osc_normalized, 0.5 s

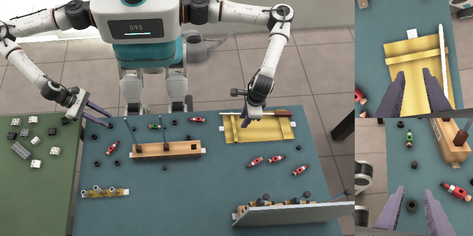R 366 -173 764, 15 69 -71, 98 -22 0, 37. L 401 421 786, 1 -8 -100, -100 1 -1, 34. Base. Camera 943 182 1835, -47 -3 -88, 1 100 -4

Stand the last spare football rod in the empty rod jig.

[0.000, 0.000, 0.000, 0.000, 0.000, 0.000, 0.43, -0.198, 0.536, -0.015, 0.553, -0.005, -0.029, 0.47, 0.000, 0.000, 0.000]
